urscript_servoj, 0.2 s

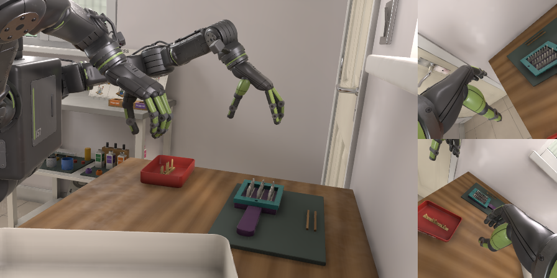R joints 142 45 -104 139 91 -85 107, 351 -137 948, 8 8 -99, 97 -25 6, 36, tips 15 21 124, 21 73 126, 4 72 125, -13 73 122, -28 75 109. L joints 103 23 -80 77 77 -77 36, 600 56 952, 1 0 -100, -95 33 -1, 96, tips 15 13 123, 21 -106 124, 4 -107 125, -13 -107 122, -28 -104 103. Torso joints 224. Base. Camera 426 -956 1137, 6 97 -24, 100 -4 7
servoj([2.4746, 0.7859, -1.8090, 2.4179, 1.5901, -1.4869, 1.8670]) # right
rq_move(158) # right
set_thumb([0.015, 0.021, 0.124]) # right
set_index([0.021, 0.073, 0.126]) # right
set_middle([0.004, 0.072, 0.125]) # right
set_ring([-0.013, 0.073, 0.122]) # right
set_little([-0.028, 0.075, 0.109]) # right
servoj([1.8059, 0.4010, -1.3968, 1.3371, 1.3369, -1.3449, 0.6288]) # left
rq_move(0) # left
set_thumb([0.015, 0.013, 0.123]) # left
set_index([0.021, -0.106, 0.124]) # left
set_middle([0.004, -0.107, 0.125]) # left
set_ring([-0.013, -0.107, 0.122]) # left
set_little([-0.028, -0.104, 0.103]) # left
set_torso([0.224])
set_base([0.000, 0.000, 0.0000])

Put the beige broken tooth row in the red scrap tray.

halt
